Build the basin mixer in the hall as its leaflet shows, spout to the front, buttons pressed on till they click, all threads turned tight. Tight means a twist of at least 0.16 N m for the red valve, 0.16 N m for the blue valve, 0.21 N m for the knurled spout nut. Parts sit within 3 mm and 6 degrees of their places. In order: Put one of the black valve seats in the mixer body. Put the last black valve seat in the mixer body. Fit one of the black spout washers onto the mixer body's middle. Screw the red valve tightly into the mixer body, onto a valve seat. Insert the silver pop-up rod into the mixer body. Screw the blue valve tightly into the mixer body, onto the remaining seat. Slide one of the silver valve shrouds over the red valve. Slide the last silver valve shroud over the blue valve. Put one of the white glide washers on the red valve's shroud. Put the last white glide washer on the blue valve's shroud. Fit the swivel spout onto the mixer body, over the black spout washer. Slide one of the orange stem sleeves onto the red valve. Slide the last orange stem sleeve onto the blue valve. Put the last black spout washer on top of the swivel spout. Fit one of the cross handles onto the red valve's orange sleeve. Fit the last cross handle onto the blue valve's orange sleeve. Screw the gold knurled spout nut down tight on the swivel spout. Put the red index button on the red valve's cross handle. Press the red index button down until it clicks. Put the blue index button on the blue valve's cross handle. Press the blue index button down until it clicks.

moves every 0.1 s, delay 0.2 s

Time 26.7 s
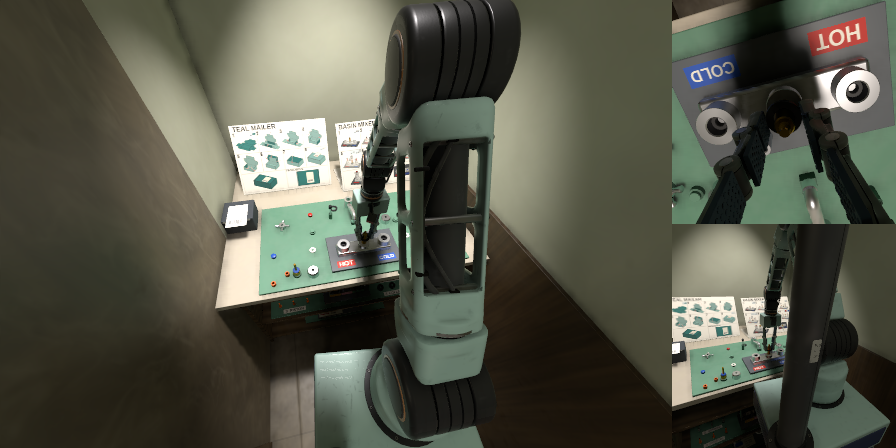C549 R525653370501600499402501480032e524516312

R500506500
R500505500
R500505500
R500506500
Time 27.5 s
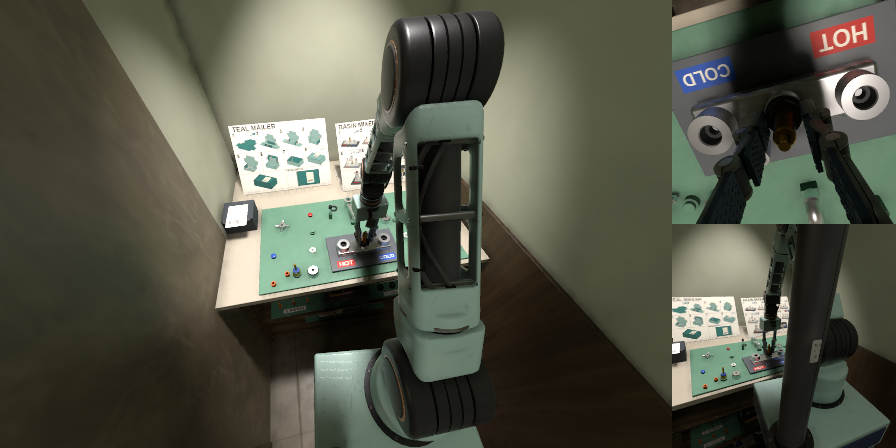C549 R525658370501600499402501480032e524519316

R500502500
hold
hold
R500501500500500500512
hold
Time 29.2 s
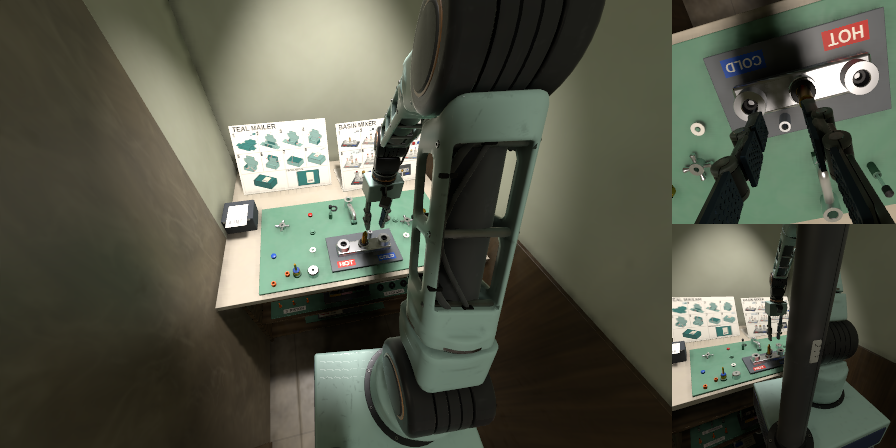C549 R537636370501600500402501480036e529510302

R555505499
R554508499
R553510500
R553513499
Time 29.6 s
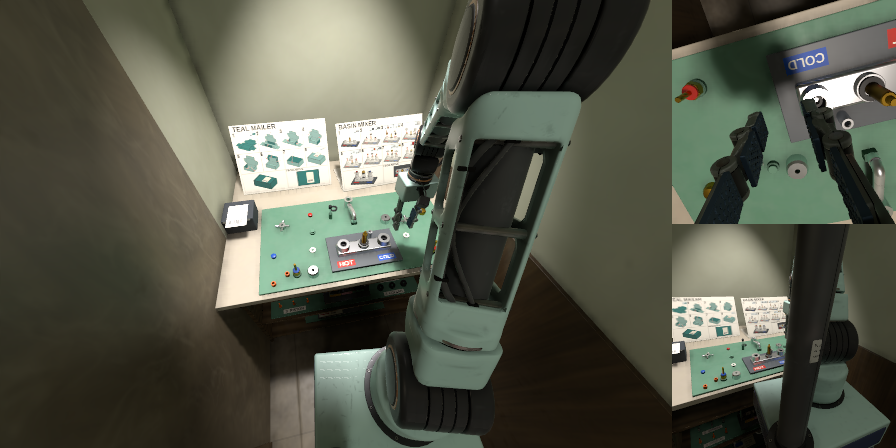C549 R563638369500600499402500480036e538512305

R550516499
R547519499
R539520500
R525519500
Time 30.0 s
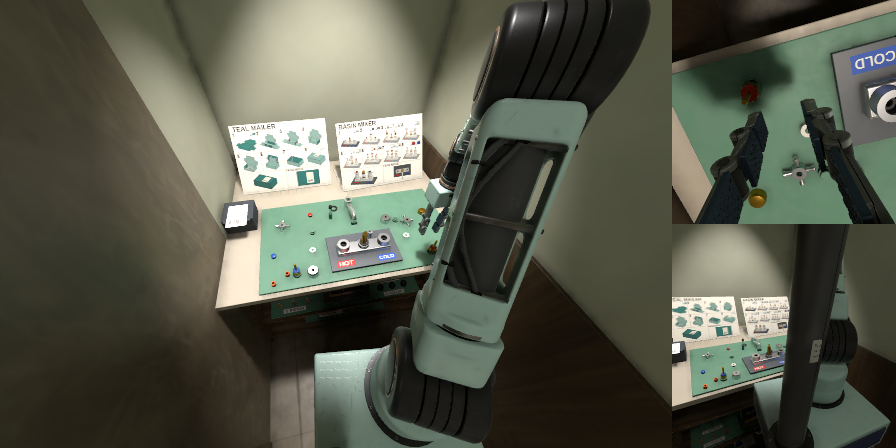C549 R584646369500600499402500480036e548517312

R512514500501499499500e505508508
R504507500
hold
hold
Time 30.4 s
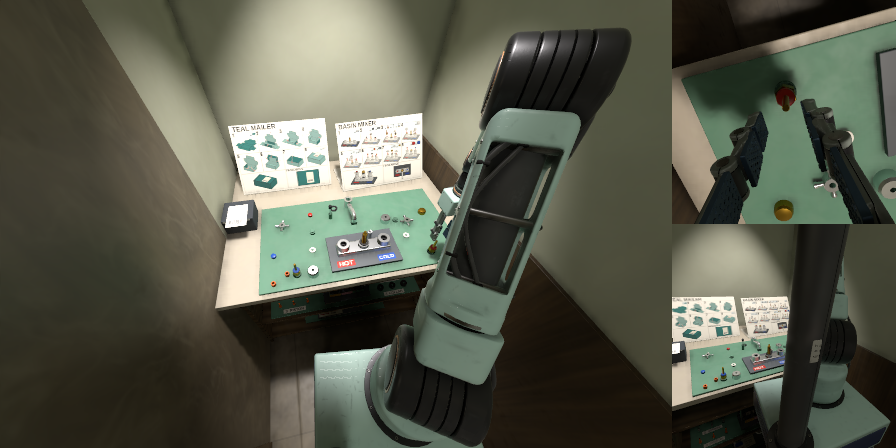C549 R589650369500600500402500479036e552521315

hold
R499511500
R498523499
R498532499
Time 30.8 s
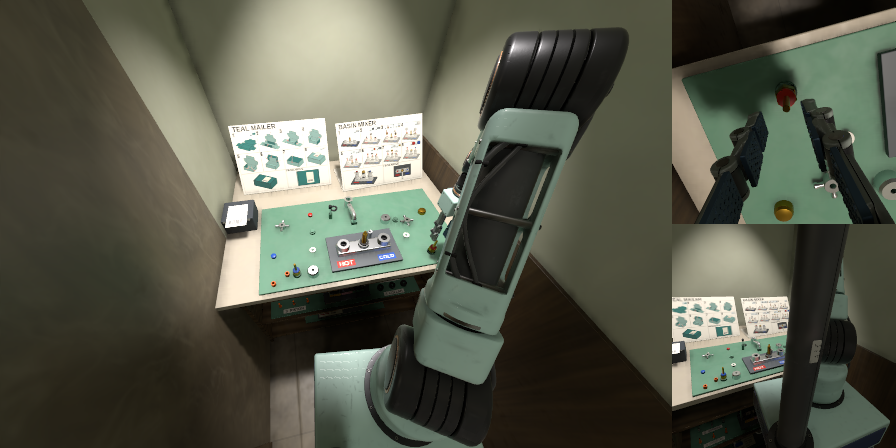C549 R589652369501600500402501479036e553522316

R500532501
R500526500
R500517500
R500508500
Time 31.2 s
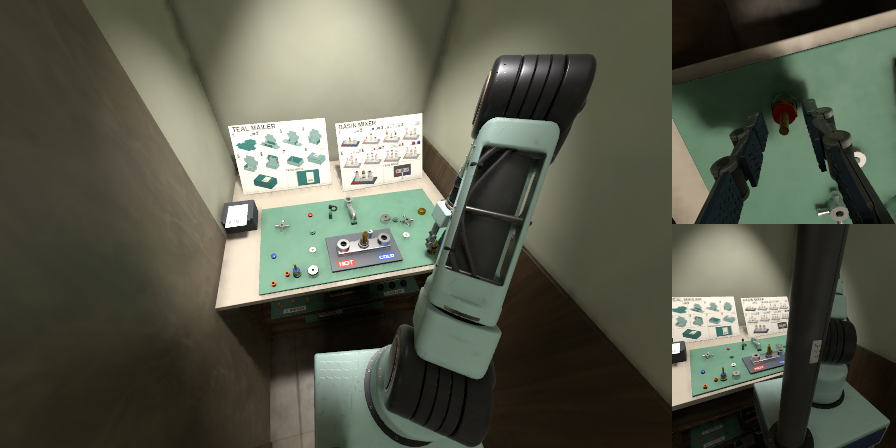C549 R589666368500600499402500479036e555528322

hold
hold
R500500499500500500475
hold
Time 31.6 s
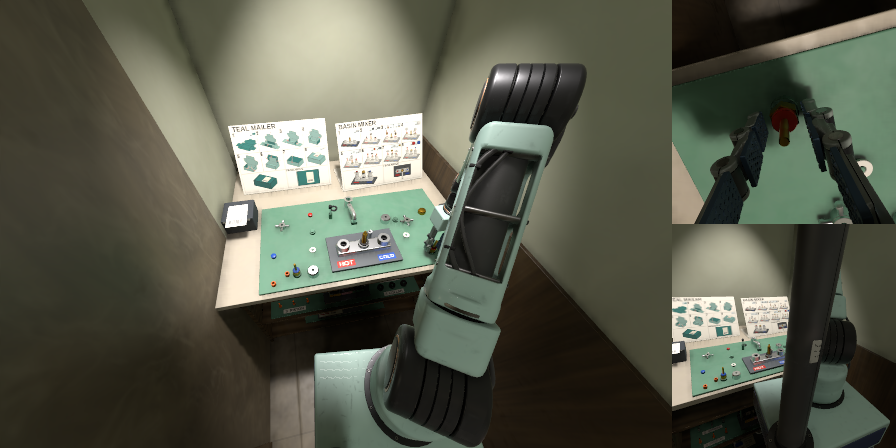C549 R589667369501600500402500479036e556529323

hold
hold
hold
hold
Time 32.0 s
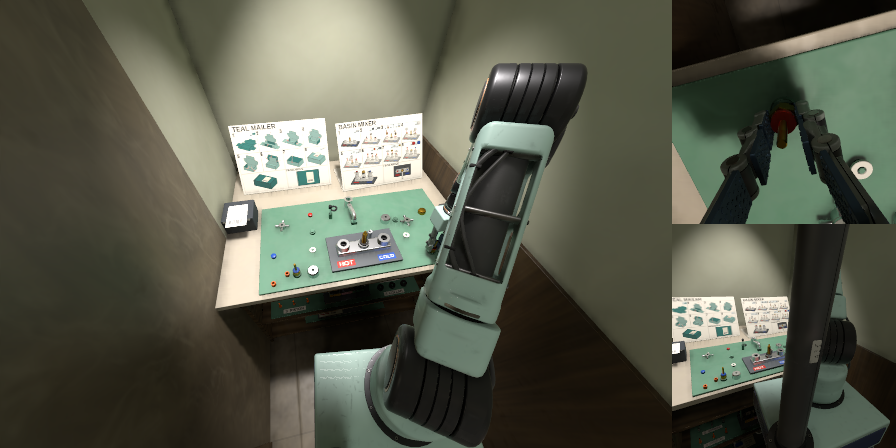C549 R589667368501600500402501479024e556529323

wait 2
R499489500
R497477500
R487470500
R473469499
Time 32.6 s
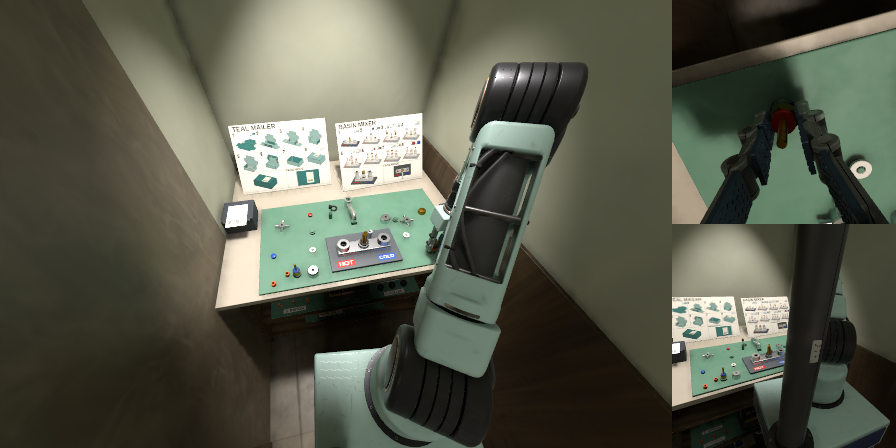C549 R588662369501600500402501479023e555526320

R461470499
R455472499
R452474499
R450476498
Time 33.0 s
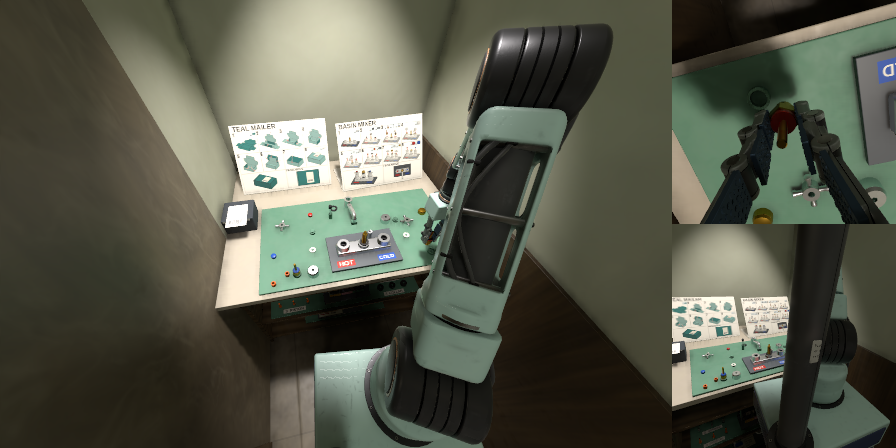C549 R576651368501600500402501479023e544517313

R449478498
R448481499499501501500
R447483499
R446486499
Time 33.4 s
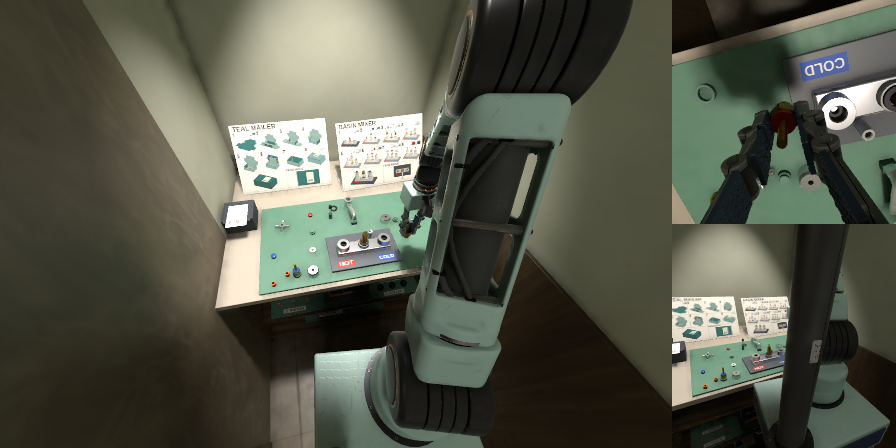C549 R551640368501600500402501479023e534511304

R446490498
R444494498
R446502499
R448511499
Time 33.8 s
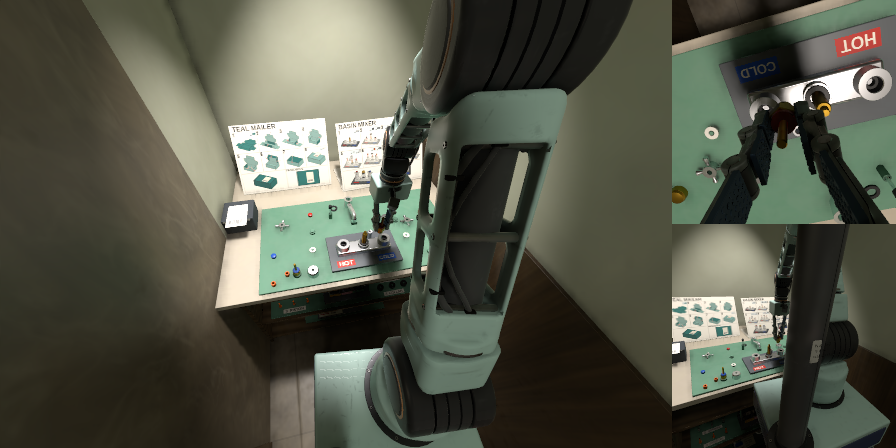C549 R531635367501600500402501480023e526509299

R457524499
R468533500
R482532500
R493523500
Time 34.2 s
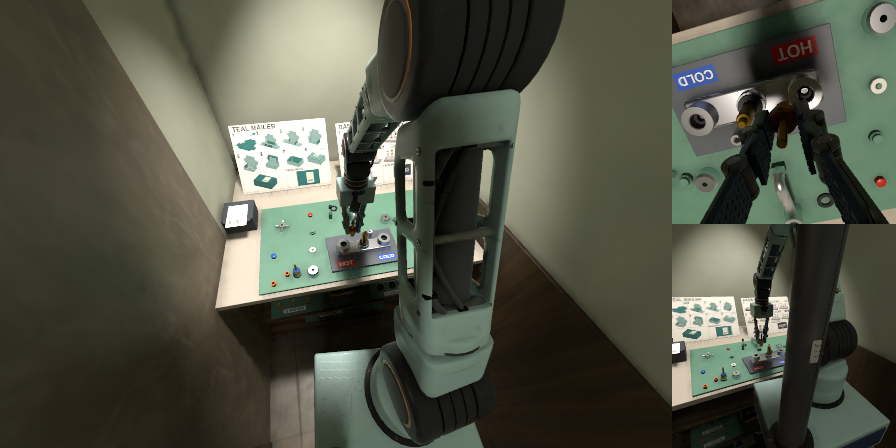C549 R509644366502600499402501480023e518512305

R499512499
hold
hold
hold
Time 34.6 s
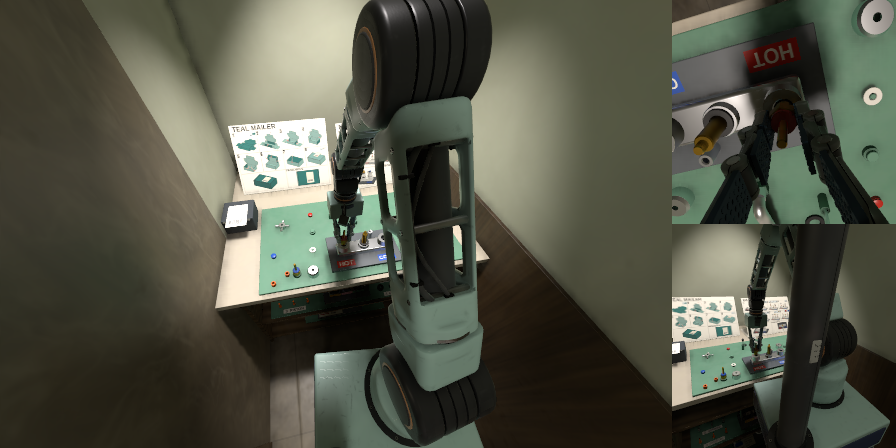C549 R507651366501600499402501480023e517515309

R500500500
R500501500
R499503501
R499504501
R500504500
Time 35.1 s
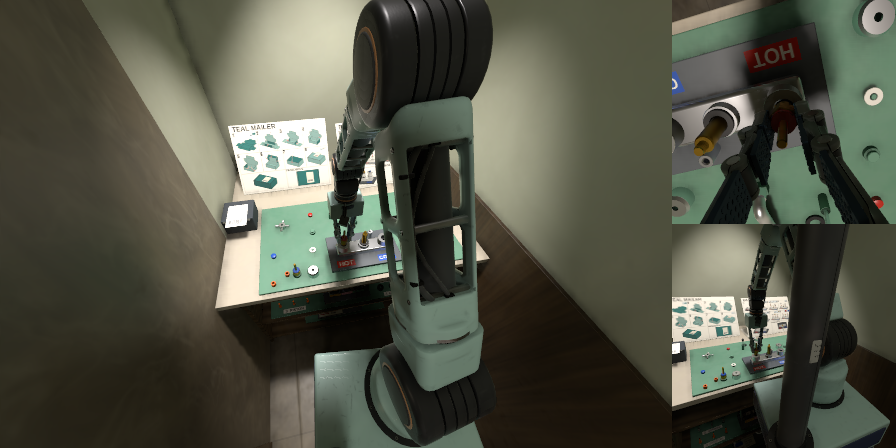C549 R507651366501600499402501480023e516515309

R500504500
R500505500
R500505499
R500504499
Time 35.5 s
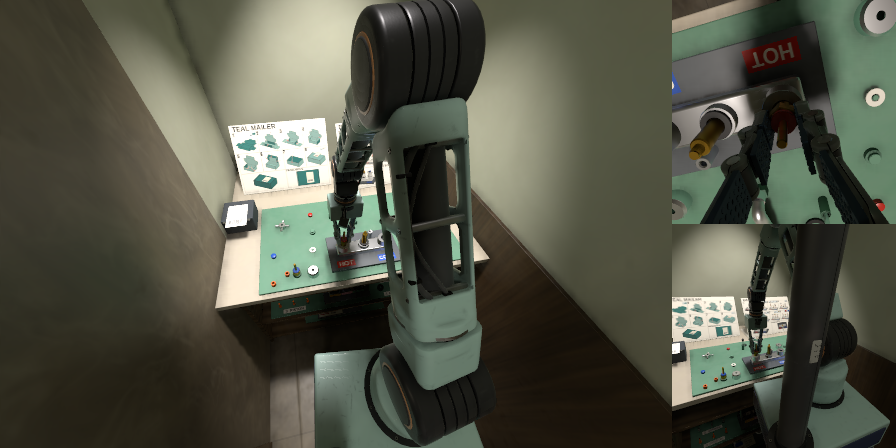C549 R507653367501600500402501480023e516516311

R500503500
hold
hold
R500502500500511500500
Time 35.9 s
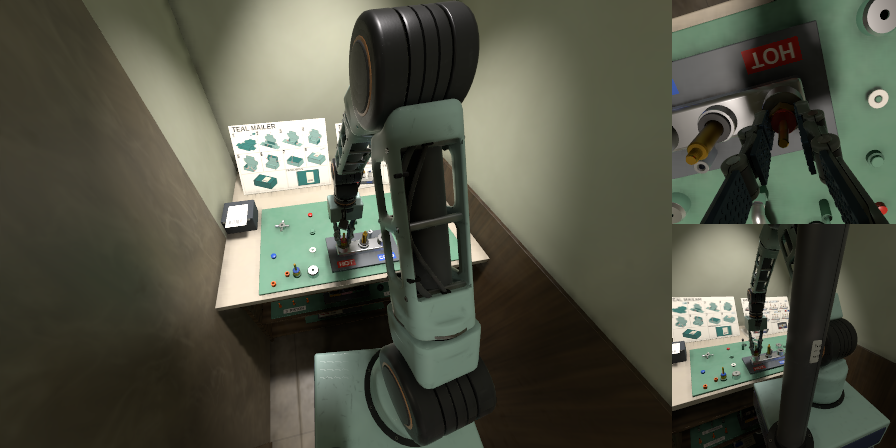C549 R507654367501600500402501480023e516517311

R500502500500524500500
R499502500500537500500e485502497
R499502500500548500500
R499502500500553500500
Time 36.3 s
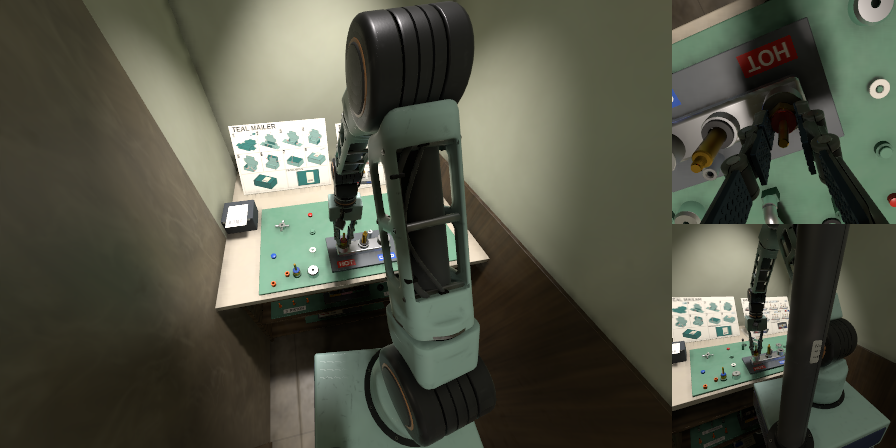C549 R507654367501600499400501503023e512517310

R499502500501553501500
R499502500501553501500
R499502500500554500500
R498502500500553500500
